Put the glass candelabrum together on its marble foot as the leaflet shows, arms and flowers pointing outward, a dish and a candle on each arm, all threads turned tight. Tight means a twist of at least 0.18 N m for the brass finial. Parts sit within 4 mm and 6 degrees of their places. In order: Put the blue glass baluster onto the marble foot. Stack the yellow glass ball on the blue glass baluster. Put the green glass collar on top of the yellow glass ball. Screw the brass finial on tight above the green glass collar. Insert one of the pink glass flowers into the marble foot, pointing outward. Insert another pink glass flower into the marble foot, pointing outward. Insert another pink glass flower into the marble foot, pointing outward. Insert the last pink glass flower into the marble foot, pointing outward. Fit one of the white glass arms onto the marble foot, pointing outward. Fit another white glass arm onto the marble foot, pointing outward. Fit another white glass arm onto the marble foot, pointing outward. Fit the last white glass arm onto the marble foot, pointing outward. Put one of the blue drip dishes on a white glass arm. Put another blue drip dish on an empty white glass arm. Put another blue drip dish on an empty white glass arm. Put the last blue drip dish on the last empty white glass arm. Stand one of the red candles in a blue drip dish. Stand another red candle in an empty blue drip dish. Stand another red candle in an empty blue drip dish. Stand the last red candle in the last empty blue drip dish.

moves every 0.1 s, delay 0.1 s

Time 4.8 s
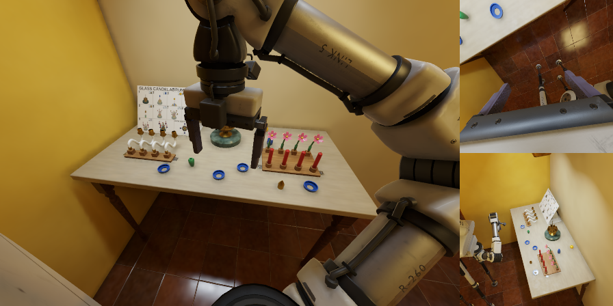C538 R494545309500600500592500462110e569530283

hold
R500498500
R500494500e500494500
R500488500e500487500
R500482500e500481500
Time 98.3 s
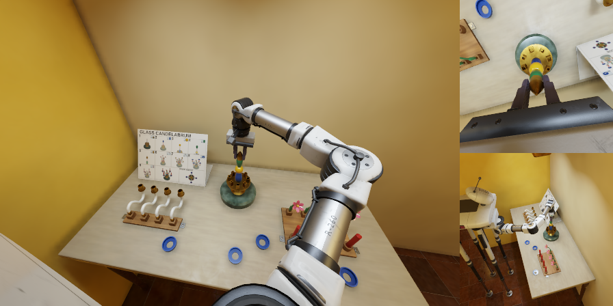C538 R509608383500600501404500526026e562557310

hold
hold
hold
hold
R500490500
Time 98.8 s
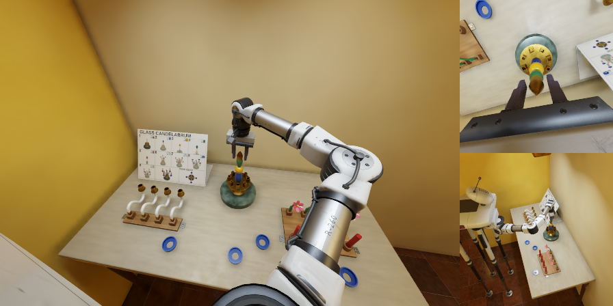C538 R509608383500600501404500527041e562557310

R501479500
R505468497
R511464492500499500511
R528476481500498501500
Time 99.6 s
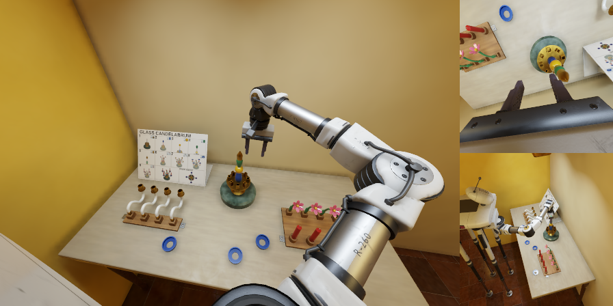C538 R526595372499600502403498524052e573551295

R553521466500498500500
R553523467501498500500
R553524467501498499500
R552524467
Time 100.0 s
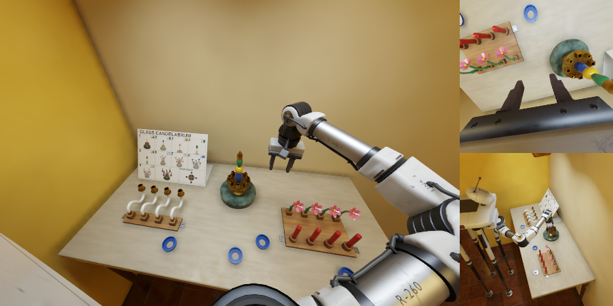C538 R549604357499600504402498521052e586558273

R552524468500498499500
R550525469
R546526471501499500500
R537526477501499500500
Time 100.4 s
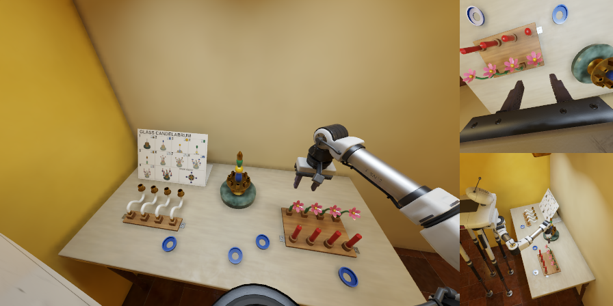C538 R571614343500600504402499519052e592565253

R527526483500499499500
R514522491
R506518496
R502510499
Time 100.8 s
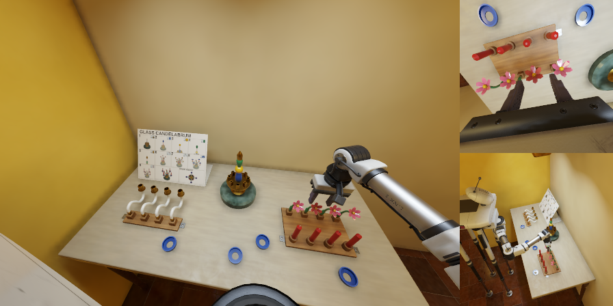C538 R583625335500600505402499518052e593571242

hold
hold
R501508501e500507501
R502517502e501512501
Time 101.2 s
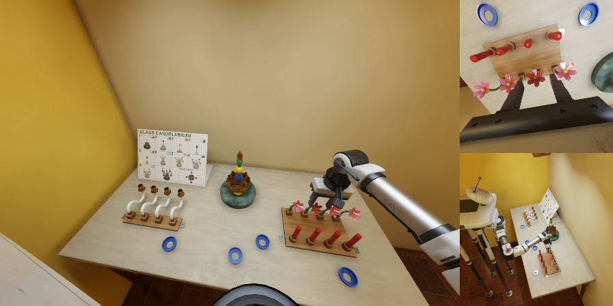C538 R584628335501600505402500518052e593572242

R502521502
R501520501
R499518499
R499512500
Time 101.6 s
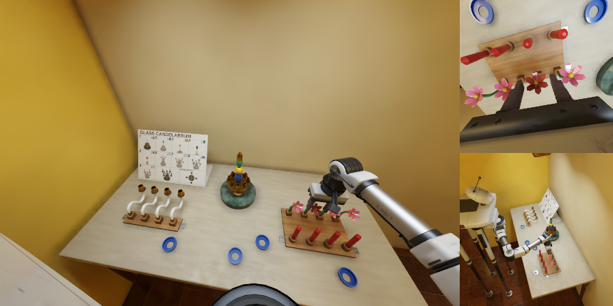C538 R584637335501600505402500518052e593578243

R500506500
hold
hold
R500500500501500500494
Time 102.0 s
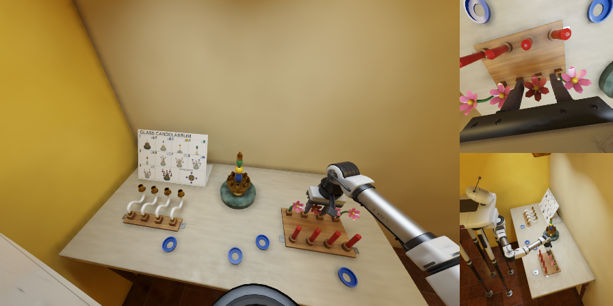C538 R584640335501600505402500518052e593579243

hold
hold
hold
R500500500500500500494
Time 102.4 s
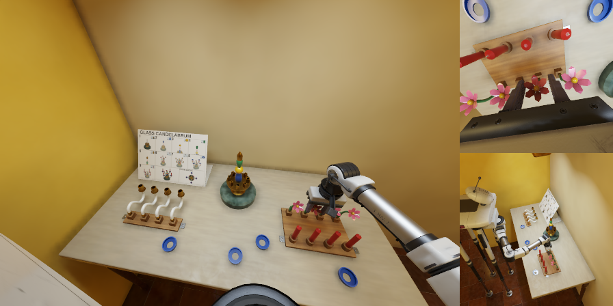C538 R584640335501600506402500518046e593580242

hold
R500500500500500500494
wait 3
R500492500
R500485499
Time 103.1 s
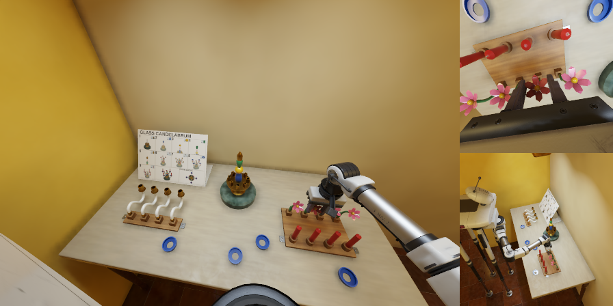C538 R584640335501600506402500518042e593580242

R500480499
R499480499
R493476503500502499500
R485473509501504498500
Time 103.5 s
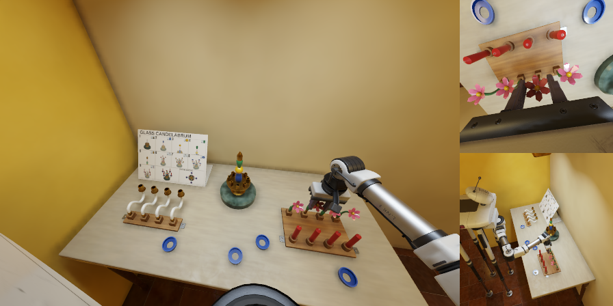C538 R584632335501600506402500518042e593576242

R471473517503508497500
R459476522503511497500
R450480523501513497500
R445482521499513499500e493485542
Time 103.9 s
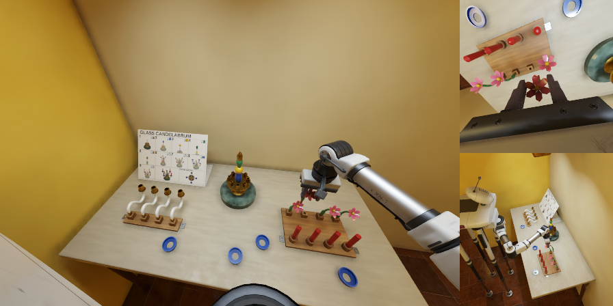C538 R572621342505599509404503529042e593568249

R442484518498513500500e489487547
R441485515496513502500
R440487513494513503500
R439487512494513504500
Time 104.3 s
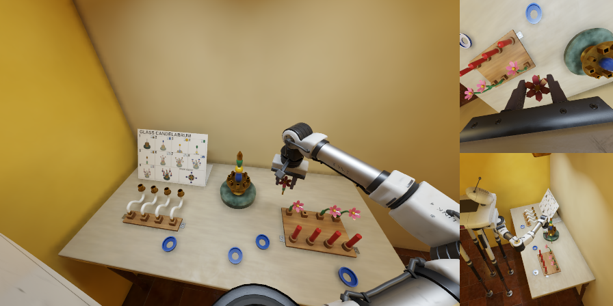C538 R548613350507600504412504547042e588561269

R438488511494513505500
R438487512494513505500
R439487513495513505500
R440487516497513505500
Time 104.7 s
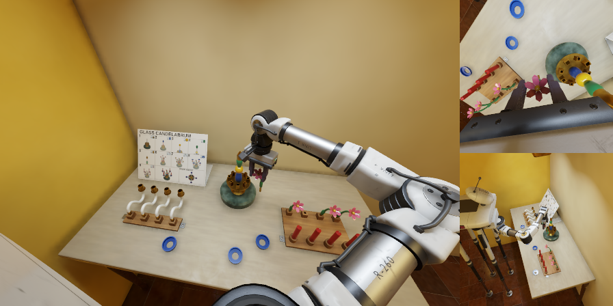C538 R521608355500600494422504562042e579556289

R446487520501513503500e470493535
R453489524504512500500e469491531
R463494524506510498500e472491525
R474501521506508496500
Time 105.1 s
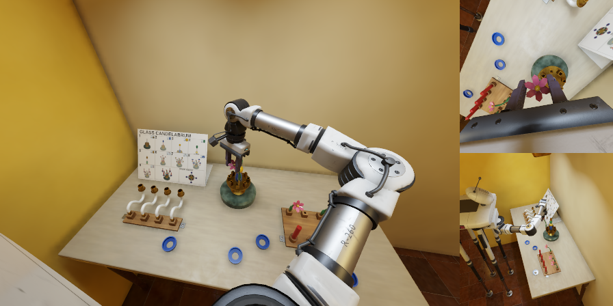C538 R498603364496600495435501576042e566552304

R486508514505505497500
R494512508
R499509503501501500500
hold
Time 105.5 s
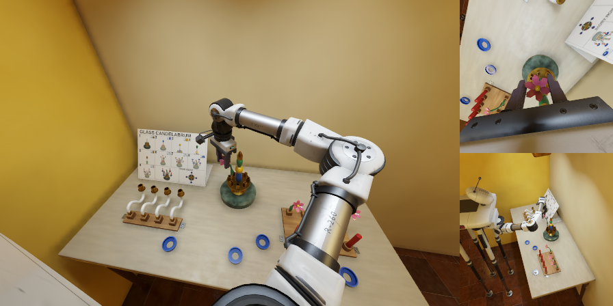C538 R491605370499600501441499581042e559551310

hold
hold
R500501499
R499502499
R498503499
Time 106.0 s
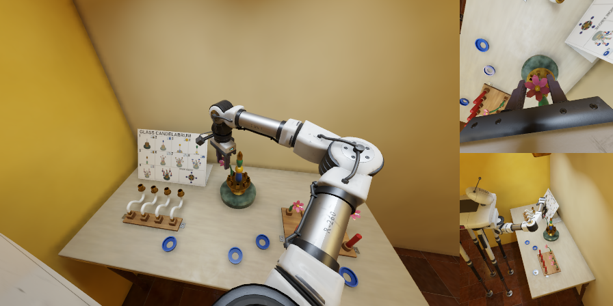C538 R490606370499600501442498581042e559551310

R499505499
R500506499
R500506500
R500506500
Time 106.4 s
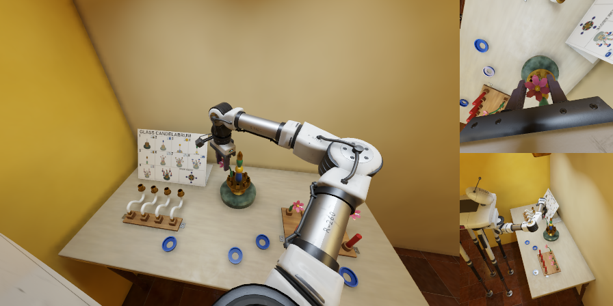C538 R490608370499600501442498581042e559552310

R500506500
R500505500
R500505500
R500506500
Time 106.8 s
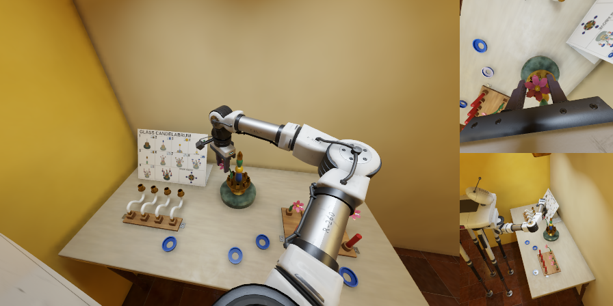C538 R490610370499600501442498581042e559553311

R500506500
R500505500
R500505500
R500506500
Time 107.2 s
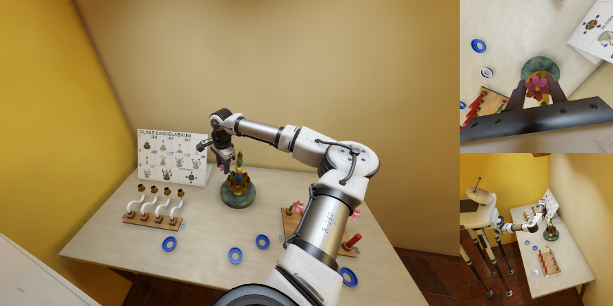C538 R490613370499600501442498581042e560554311

hold
hold
hold
R500500500500500501512
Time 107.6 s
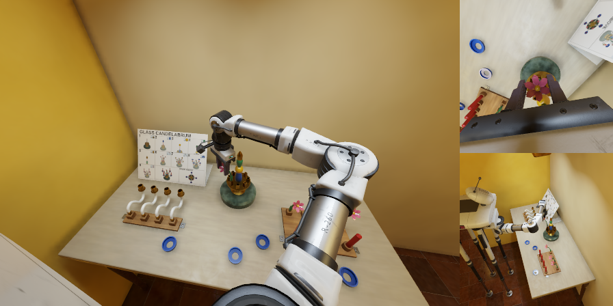C538 R490614370499600501442499581042e560555311

hold
hold
hold
hold
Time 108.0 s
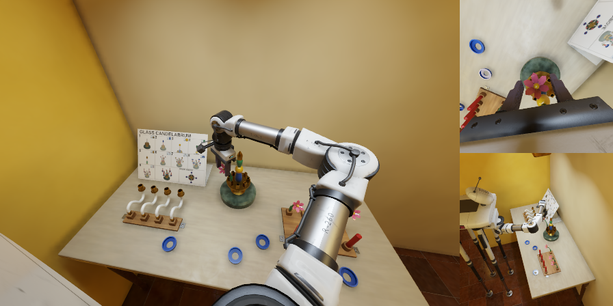C538 R490614370499600501442498581054e560555311

hold
R500491500
R501482499500499499500
R506473497501498499500
R514470495501496500500
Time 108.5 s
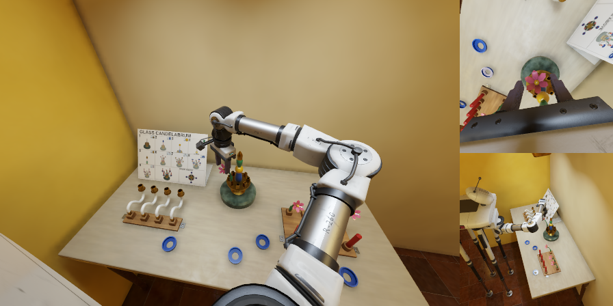C538 R490610370499600501441498581054e560554310

R531480488500491500500
R547494482500487499500
R555505479501485499500
R556510478501484499500
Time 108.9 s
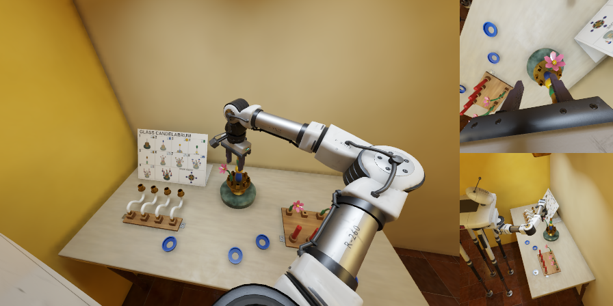C538 R505603364500600503430498571054e568550301

R556513478500483499500e533517458
R555514478500484499500e530519457
R555515479501484499500
R555516479501484499500
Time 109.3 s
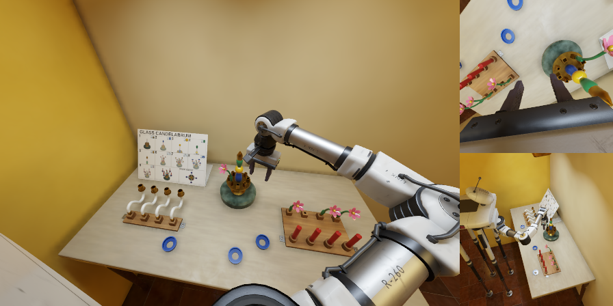C538 R529609354500600504415498552054e582557282

R555516478500484499500
R554517479500484499500
R550518480501485499500
R546519482501487498500
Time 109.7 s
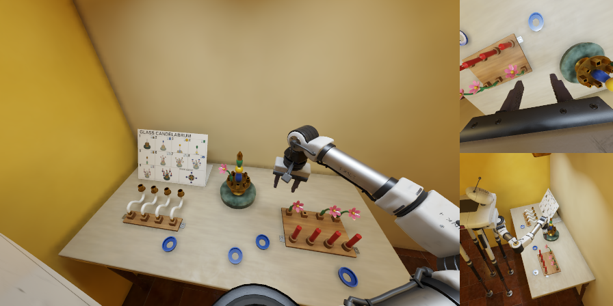C538 R553616345500600505405499531054e590564263

R536520486501489499500
R525521491500492499500
R514520495500496499500
R506516498
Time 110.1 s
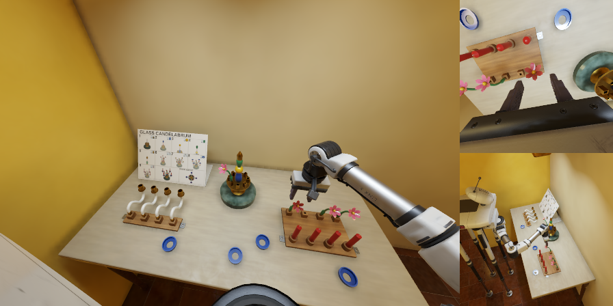C538 R567625339501600506401500517054e593570250

R501509500
R500503500
hold
hold
R500508500
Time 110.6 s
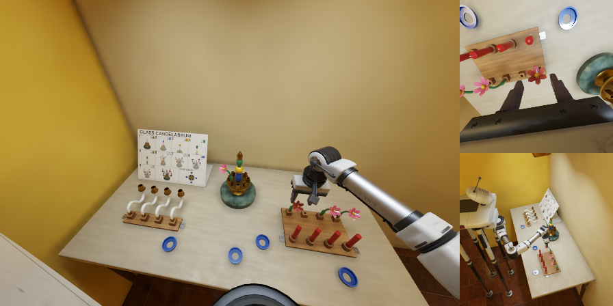C538 R568628339501600506401500517054e593572249

R499517500
R499521500
R499521500
R500517500e501512500
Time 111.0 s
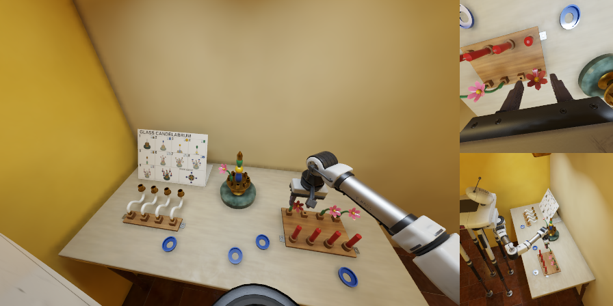C538 R567634339501600505401500517054e593575249

R500512499
hold
R500501500
hold
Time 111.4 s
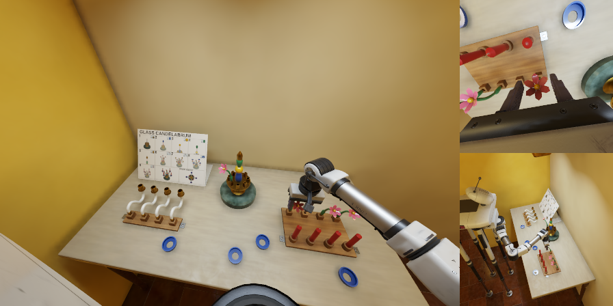C538 R567639339501600506401500517054e593578249

R500500500500500500494
hold
R500500500
hold
R500500500500500500494
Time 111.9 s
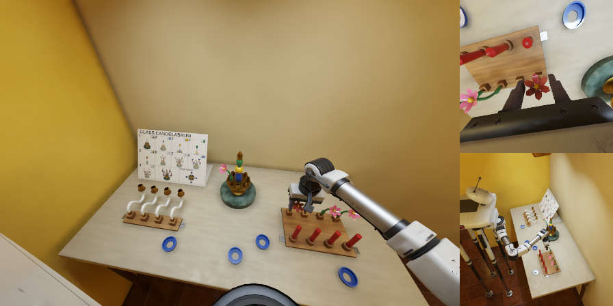C538 R567639339501600506401500517048e593578249

hold
R500500500500500500494
hold
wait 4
R500493500
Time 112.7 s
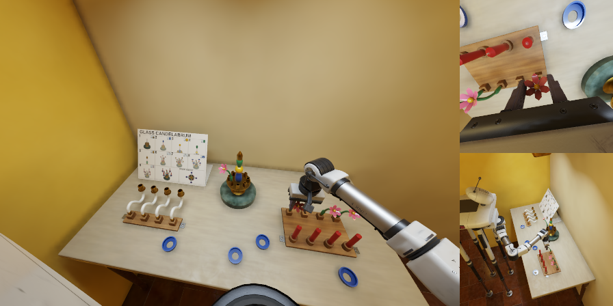C538 R567639339501600506401500517042e593578249

R500486499
R500481499
R499479499500499500500
R495475502500497500500
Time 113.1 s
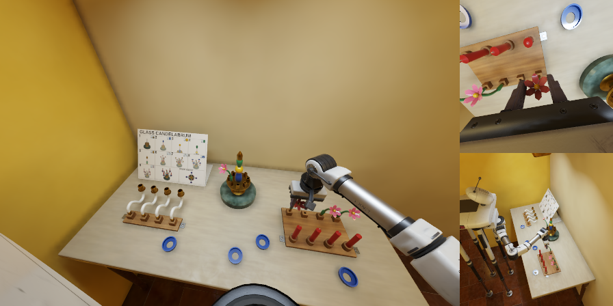C538 R567634339501600506401500517042e593576249

R489471505500494500500
R477469513499489500500
R466470520498483500500
R458472525498479500500
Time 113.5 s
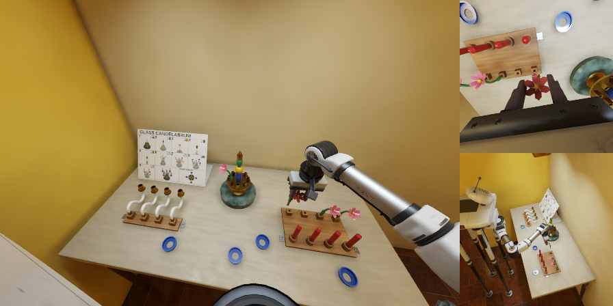C538 R562622341501600505400500507042e593570253

R455472527499477500500
R454472527499476500500
R455473527498476500500
R456476527499478500500e478490547
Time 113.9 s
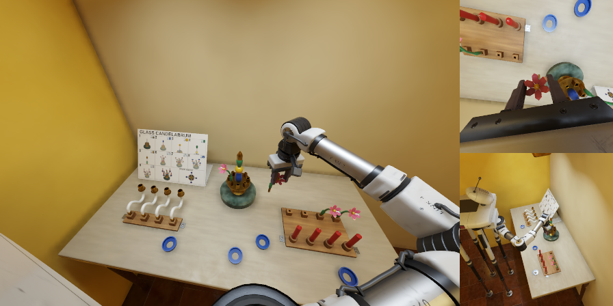C538 R543610353500600503403500474042e587563273

R459481525499480499500e478493542
R467490520499483499500
R475500516500487500500
R485509509500492500500
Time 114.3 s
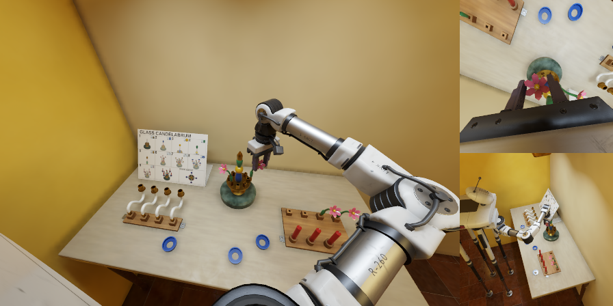C538 R526602363500600500416500447042e578559291

R494512504
R498509501
hold
hold
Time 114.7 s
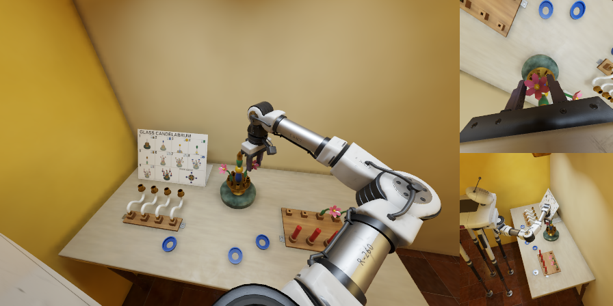C538 R522606366500600500420500441042e576561295

hold
R501501499
R502502499
R502503499
hold
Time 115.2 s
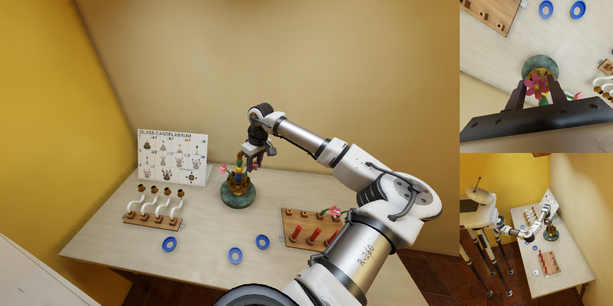C538 R522607365500600500419500441042e577561294

R500502500
R500504500
R500505500
R500506500
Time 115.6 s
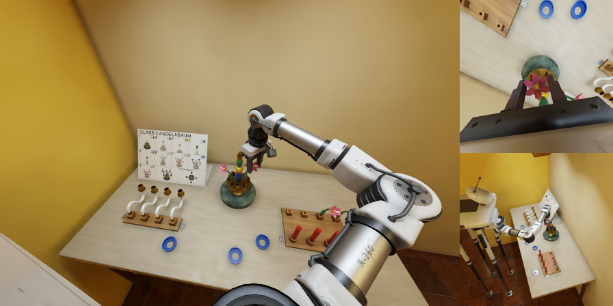C538 R523608365500600500419500441042e577562294

R500506500
R500506500
R500506500
R500506500
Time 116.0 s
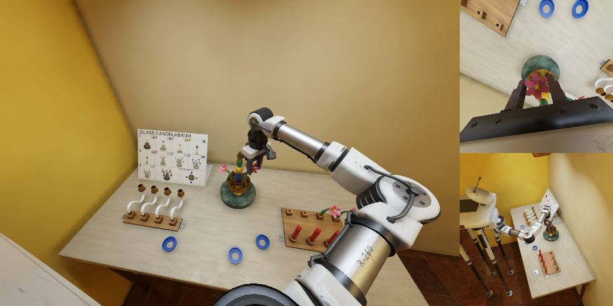C538 R523611365500600500419500441042e577563294

R500505500
R500505500
R500505499
R500506499500499500500
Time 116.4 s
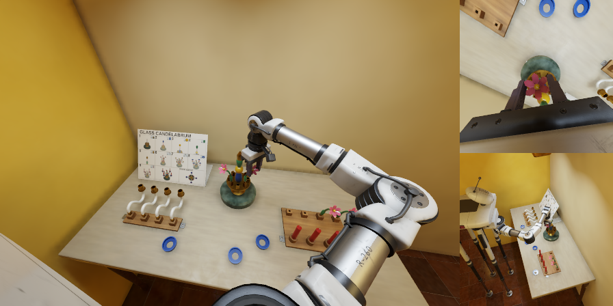C538 R523613365500600500419500441042e577564294

R500505500
R500503500
hold
hold
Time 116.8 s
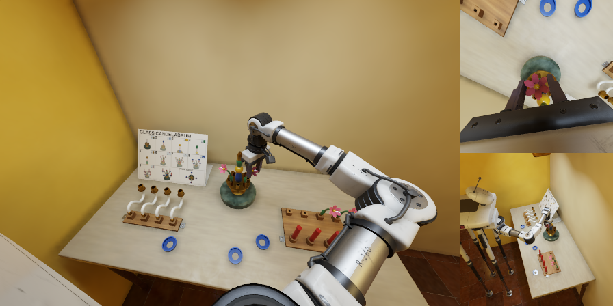C538 R523615365500600500420500440042e578565294

hold
R500500500500500500512
hold
hold
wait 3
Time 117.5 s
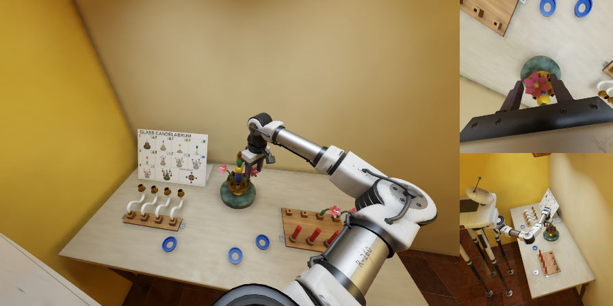C538 R523615365500600500420501440054e578565294

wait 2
R500491500
R501482499
R507473497500502500500
R516471494500505500500
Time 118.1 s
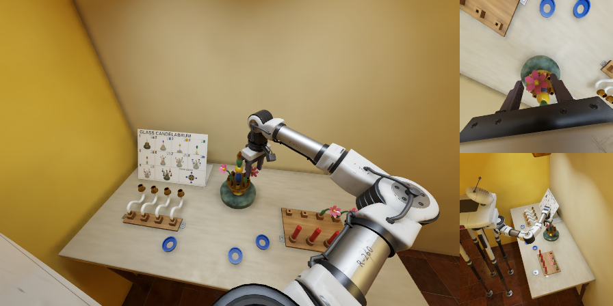C538 R523611365500600500420500440054e577563294

R533483487500510500500
R548498481500514501500
R555508478501516501500
R556511478501517501500
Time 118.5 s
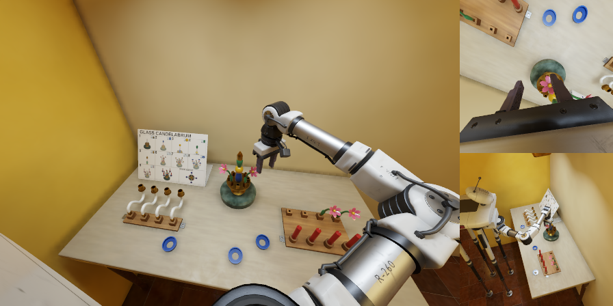C538 R536604360500600501413500451054e583560284

R556512478501517500500
R556513477501516500500e514513458
R555514477501516500500
R555514478501516500500
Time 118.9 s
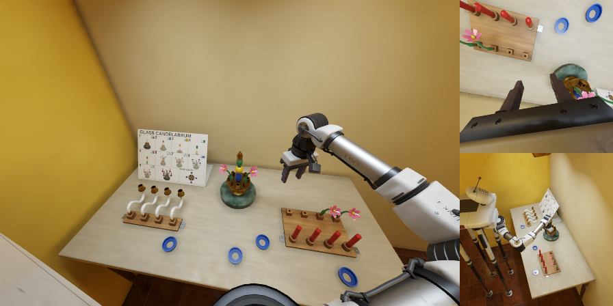C538 R560609350499600503403500474054e590565264

R556515478501516500500
R555515478501516500500
R553516479500516500500
R548517481500514500500
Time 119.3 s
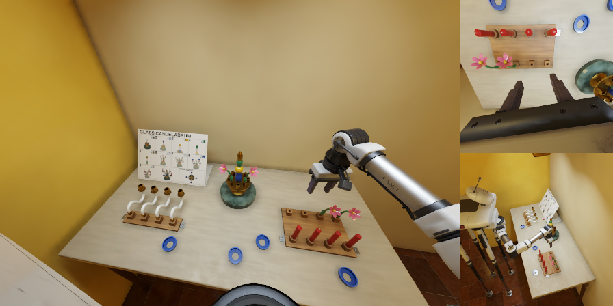C538 R584615340500600505400500498054e593569248

R538519486501511499500
R526521490501508499500
R515519494
R506516497500502500500
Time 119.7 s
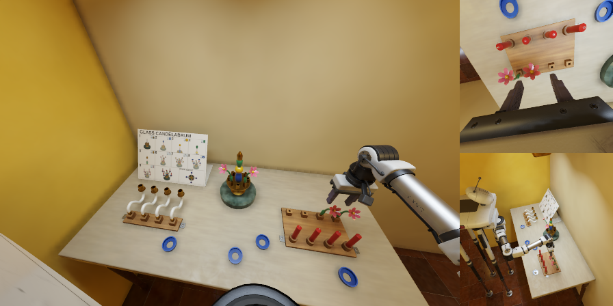C538 R600623334501600505401500515054e593573241

R502509499
R500503500
hold
hold
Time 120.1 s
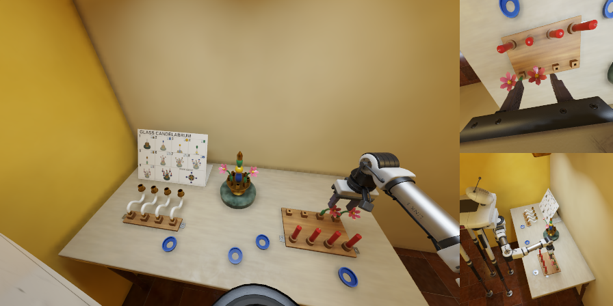C538 R602628333501600505401500517054e593575240

R500509501
R500517501
R500521500500500499500
R500520500
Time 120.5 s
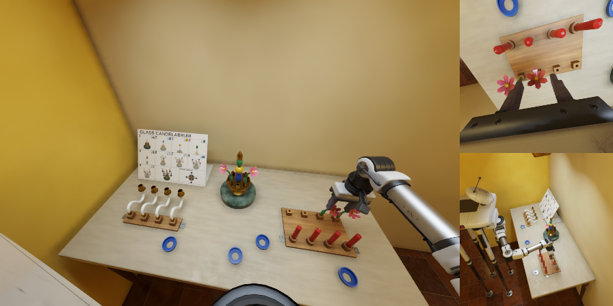C538 R602633333501600505401500517054e593577240

R499517500
R500512500
R500506500
hold
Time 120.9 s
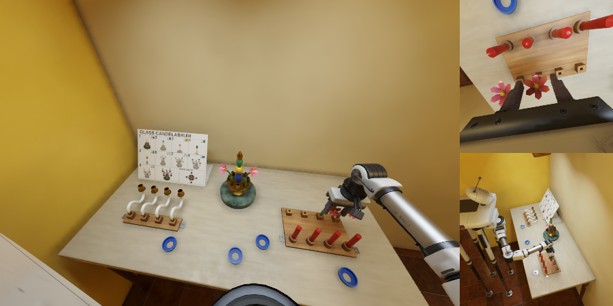C538 R602639333502600505401501517054e593580240

hold
R500500500500500500494
hold
hold
R500500500500500500494
